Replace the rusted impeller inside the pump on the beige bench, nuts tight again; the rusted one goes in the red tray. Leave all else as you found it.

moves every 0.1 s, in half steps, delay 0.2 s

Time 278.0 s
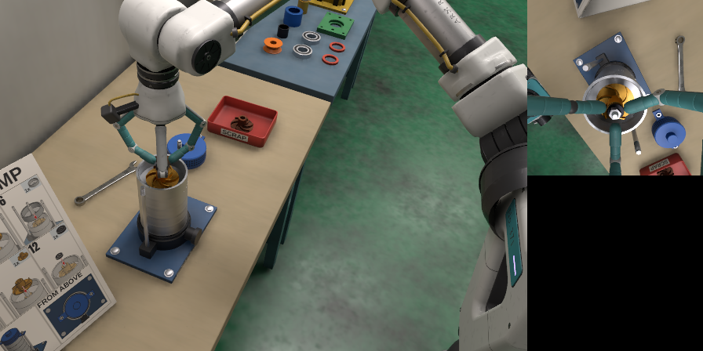C546 R475654400500600500473500596026t500481668i517509667m483510667e552565447

R501498498500354500500
R501496498500350500500e497532513
R503498497500350500500
R501496498500350500500e498526511
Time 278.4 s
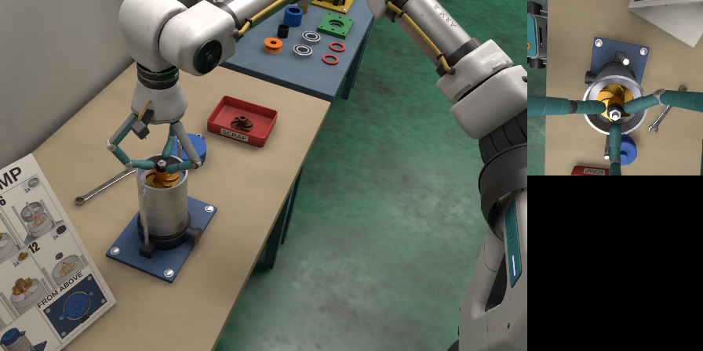C546 R475654400500600500412500548026t500481668i517509667m483510667e551570449

R501498498500350500500
R501498498500350500500e498526509
R501500498500350500500
R501498498500350500500e498524509
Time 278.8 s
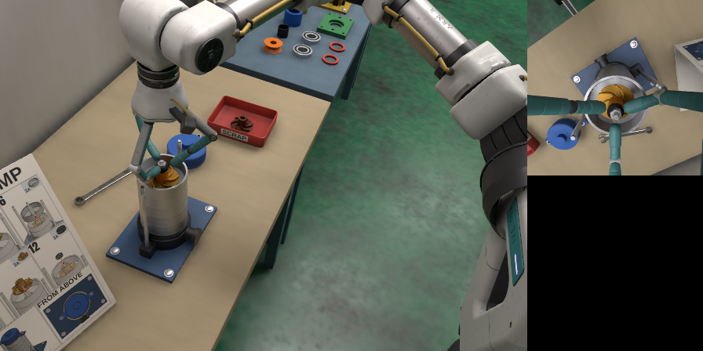C546 R475654400500600500403500475026t500481668i517509667m483510667e551573451

R501498498500350500500
R501496498500350502500e497522505
R501498498500350500500
R501498498500350500500e497522505
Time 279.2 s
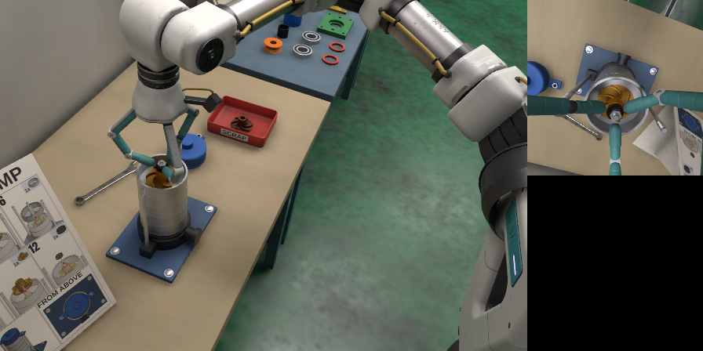C546 R475654400500600500455500411026t500481668i517509667m483510667e551577452

R501498498502350500500
R501498498500350502500e499516504
R501496496500350502500
R503496497500350500500
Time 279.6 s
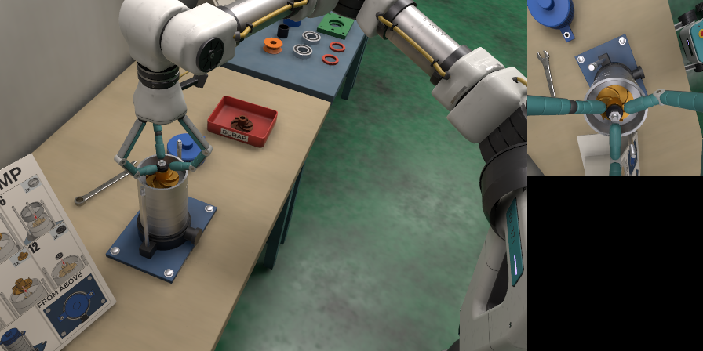C546 R474654400500600500548500412026t500481668i517509667m483510667e550581453

R501498498500374500500
R500500498500420500500
hold
hold
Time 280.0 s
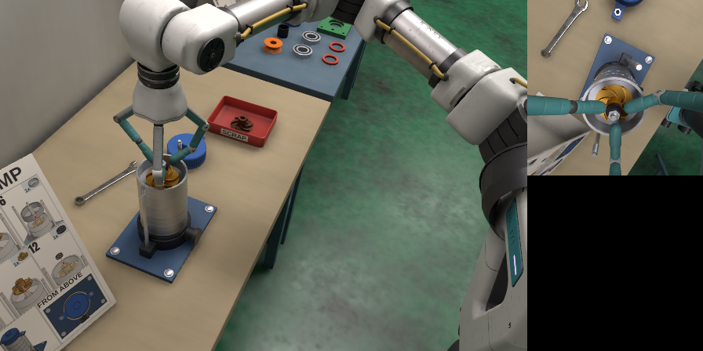C546 R475654400500600499592500462026t500481668i517509667m483510667e550584453

hold
hold
Rt500503500i498499500m502499500
Rt500505500i496498500m504497500
Rt500505500
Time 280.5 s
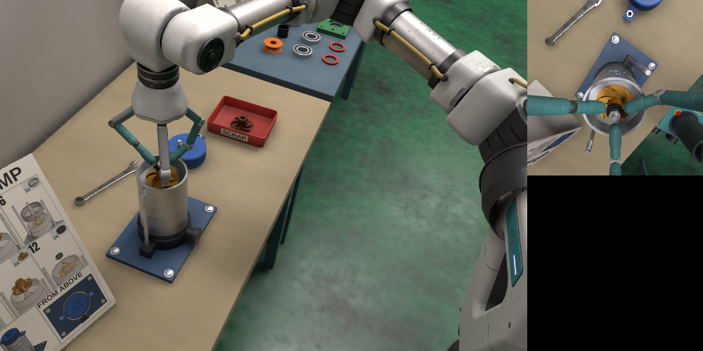C546 R475654400500600500596500471025t500481668i516509667m484510667e550584453

Rt500505500i496498500m504497500
Rt500505500i496498500m504498500
Rt500505500i496498500m504498500
Rt500500499i496498500m501500500
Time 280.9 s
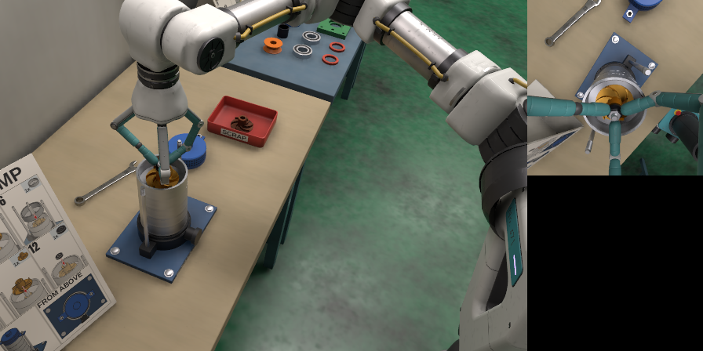C546 R475654400500600500596500471014t500487668i512507667m488507667e550584453

Rt500502498i499499499m502499498
Rt500505497i497498498m505497497
Ri497498497
R503496497500508500500i496498498e502496501
R503496497500548500500m505497498e504490501
R503496497500596500500
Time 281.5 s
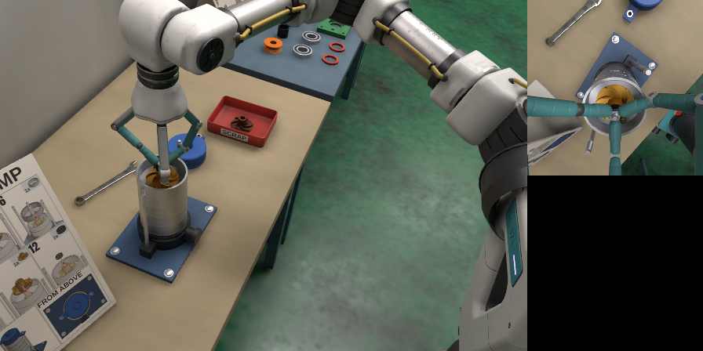C546 R474654400500600500596500471009t500489667i509505667m490506667e550584453

R503498497502632500500t500505497i495498497m505496497e504486499
R503498497502648500500t500506497i495497497m506495496
R501498498500654500500i494497497m507495496e503480497
R501498498500656500500t500506497
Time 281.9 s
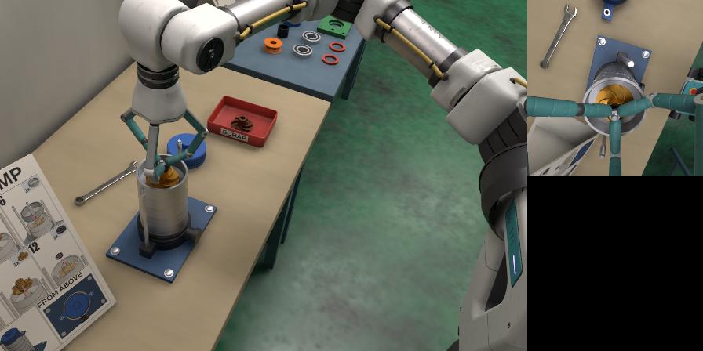C546 R475654400500600500575500434009t500489667i509505667m490506667e550582453

R501496498500656500500
R501496498500656500500e503482497
R501498498500656500500
R501498498502656500500
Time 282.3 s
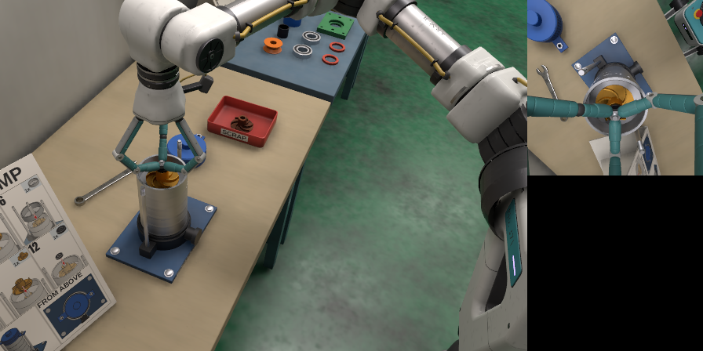C546 R475654400500600500498500400009t500490667i509506667m490506667e550579452

R501498498500656500500e503476493
R501498498500656500500
R501496498500656500500
R502498500500656500500e504476493
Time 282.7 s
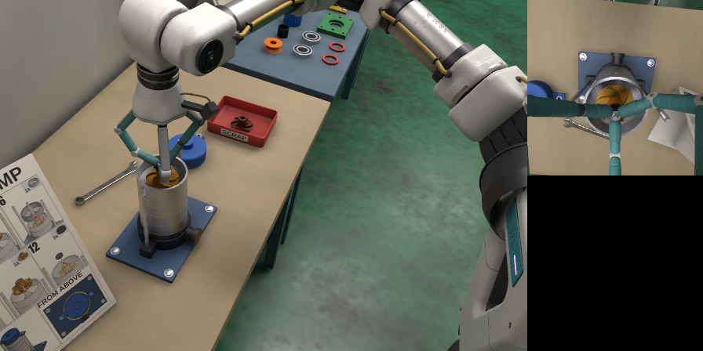C546 R475654400500600500421500439009t500490667i509506667m490506667e551576451

R502498500500656500500
R502496500502656500500e504474491
R502496500500656500500e504474491
R502498500500656500500
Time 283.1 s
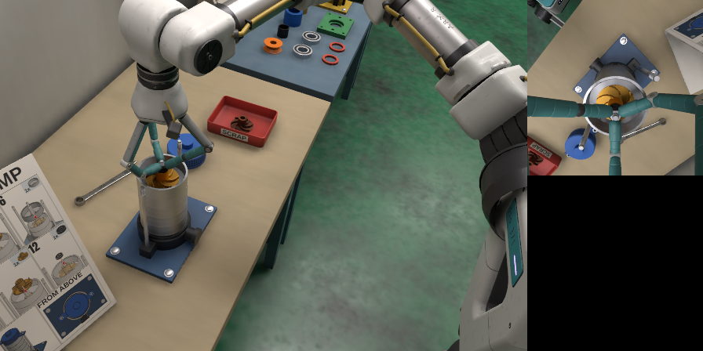C546 R475654400500600500403500523009t500490667i509506667m490506667e551571450

R502498500500656502500e503470487
R502498500500656500500t500505498i493496495m507495495
R502498500500656500500e504464483
R502498500500648500500t500504499i494497497m505497497
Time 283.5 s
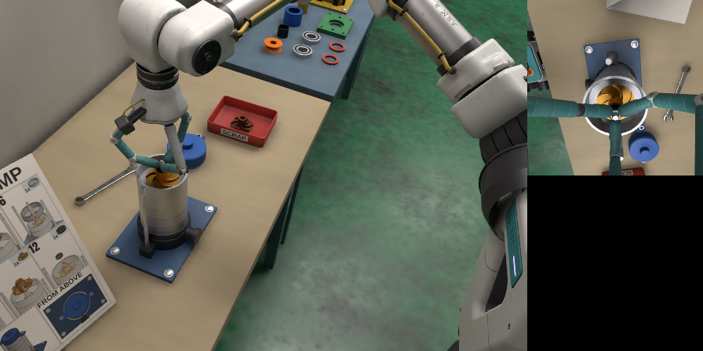C546 R475654400500600500456500590009t500490667i510506667m491505667e552567448

R502498500500606500500t500501499i498499499m502499499
R502498500500560500500t500499500i500501500m499500500
Ri501501500m499501500
Rt500499500i502501500m498501500
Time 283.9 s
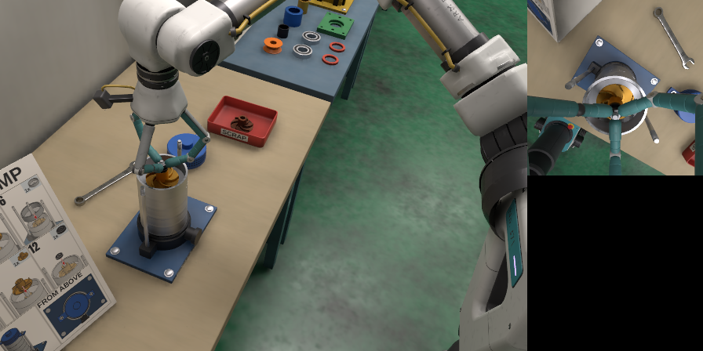C546 R474654400500600499539500592009t500489667i510505667m491506667e552561445

R501498498t500498500i502501500m498501500
Rt500494500i505503500m495503500
Rt500492500i505503500m495503500
Rt500494500m496502500
